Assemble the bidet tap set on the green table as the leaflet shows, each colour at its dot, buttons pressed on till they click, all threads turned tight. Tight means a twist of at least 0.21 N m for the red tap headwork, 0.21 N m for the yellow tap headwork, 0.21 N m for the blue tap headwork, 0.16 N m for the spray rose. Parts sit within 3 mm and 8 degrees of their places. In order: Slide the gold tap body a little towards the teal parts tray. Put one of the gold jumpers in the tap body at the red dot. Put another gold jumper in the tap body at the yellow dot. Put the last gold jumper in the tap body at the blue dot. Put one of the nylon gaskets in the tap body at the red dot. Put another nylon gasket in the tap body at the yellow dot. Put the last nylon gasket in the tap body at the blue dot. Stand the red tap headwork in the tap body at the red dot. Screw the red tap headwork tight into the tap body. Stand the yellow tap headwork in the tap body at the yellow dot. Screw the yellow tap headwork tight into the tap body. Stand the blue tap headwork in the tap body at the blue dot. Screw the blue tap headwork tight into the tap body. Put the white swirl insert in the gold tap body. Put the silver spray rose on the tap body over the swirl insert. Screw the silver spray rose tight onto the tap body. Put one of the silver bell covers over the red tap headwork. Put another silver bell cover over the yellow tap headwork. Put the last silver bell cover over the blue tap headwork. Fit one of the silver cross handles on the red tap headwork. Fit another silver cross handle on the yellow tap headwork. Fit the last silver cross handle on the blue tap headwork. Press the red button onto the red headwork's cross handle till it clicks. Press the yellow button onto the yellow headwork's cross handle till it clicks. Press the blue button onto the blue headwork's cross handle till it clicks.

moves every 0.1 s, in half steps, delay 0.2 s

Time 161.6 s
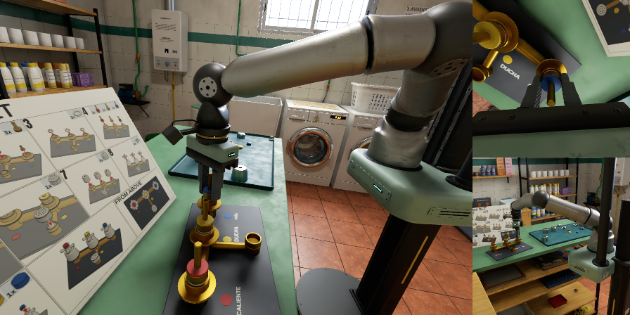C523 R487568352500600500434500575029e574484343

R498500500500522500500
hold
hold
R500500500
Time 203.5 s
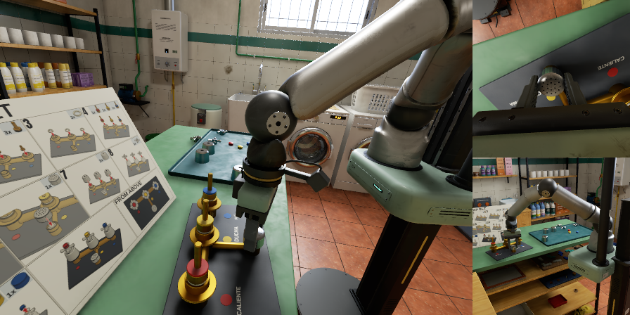C523 R511575328500600500447500415039e587469343

R500502502502612500500
R500502502502612500500e517530472
R500502500502612500500
R500502500500612500500
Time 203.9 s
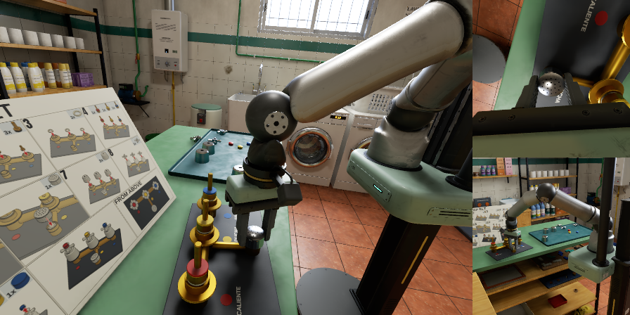C523 R511575328500600500401500485039e591475337

R500502500500612500500e514532477
R500502500500612498500
R500502500500604498500
R498502500500564500500e506518489
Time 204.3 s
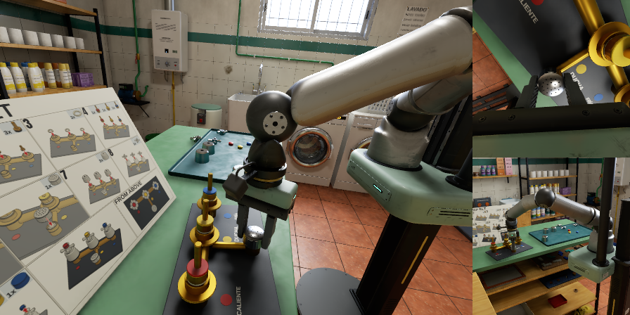C523 R511575328500600500424500565039e595481332

R498500500500522500500
hold
hold
R498500500500500500511
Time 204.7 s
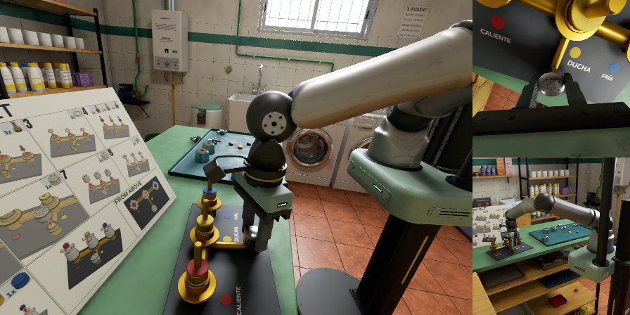C523 R511575328500600500455500589039e596483331

hold
hold
hold
R500500500500474500500
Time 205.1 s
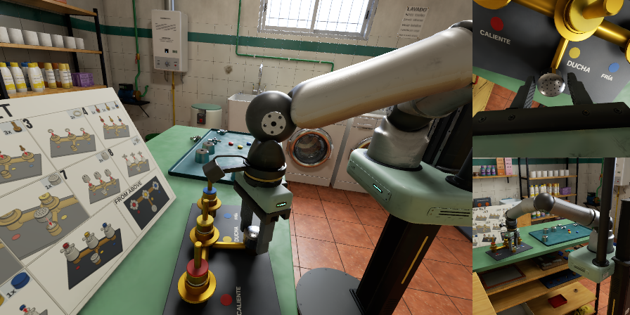C523 R511575328500600500455500589050e595483331

R500500500500430500500
R500500500500400498500e489478514
R502500500500392498500
R500500500500390500500
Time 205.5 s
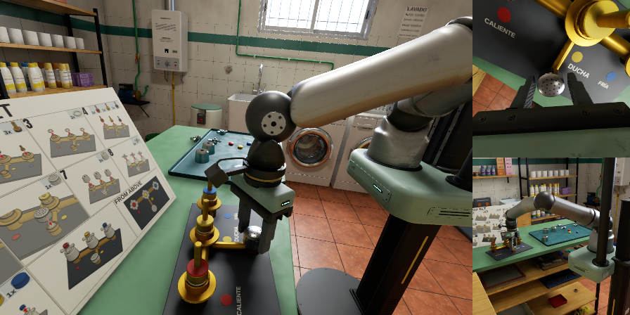C523 R511575328500600500434500575050e594481332

R500500502500390500500e488476521
R500500500500390500500
R500500500500392500500
R500498500500392500500e484476523
